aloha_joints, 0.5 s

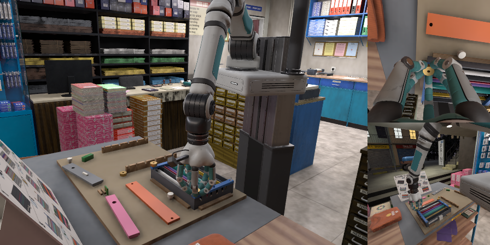R joints -49 56 94 1 30 165, 424 419 77, 0 1 -100, -45 -89 0, 19, tips 0 -18 145, 17 -6 146, 10 14 146, -10 13 146, -17 -6 146. Torso joints 886. Base. Camera 689 1080 485, -30 -91 -27, -95 31 2
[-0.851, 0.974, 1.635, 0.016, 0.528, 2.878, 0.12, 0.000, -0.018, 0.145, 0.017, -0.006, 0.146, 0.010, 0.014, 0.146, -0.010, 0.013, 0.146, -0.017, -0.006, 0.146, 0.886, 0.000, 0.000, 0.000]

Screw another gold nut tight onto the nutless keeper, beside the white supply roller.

[-0.852, 0.977, 1.633, 0.013, 0.527, 2.957, 0.03, 0.000, -0.012, 0.142, 0.008, -0.006, 0.141, 0.004, 0.008, 0.142, -0.005, 0.007, 0.142, -0.007, -0.004, 0.141, 0.886, 0.000, 0.000, 0.000]
